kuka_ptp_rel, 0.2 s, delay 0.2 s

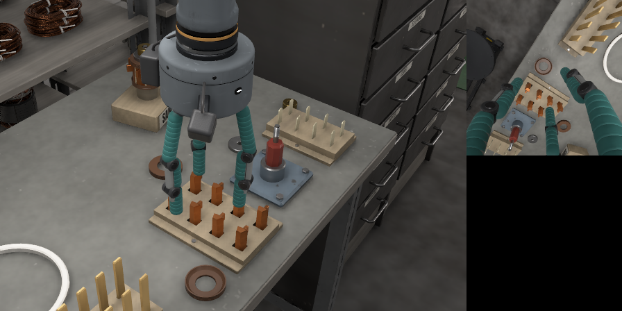R joints -45 9 50 76 -17 64 37, 537 376 193, 0 0 -100, 31 95 0, 74. Torso joints 862. Camera 247 849 689, 37 -69 -62, -86 -50 4

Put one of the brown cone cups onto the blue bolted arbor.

PTP_REL {A1 0.04, A2 -0.03, A3 0.29, A4 -0.18, A5 0.04, A6 -0.11, A7 0.02}
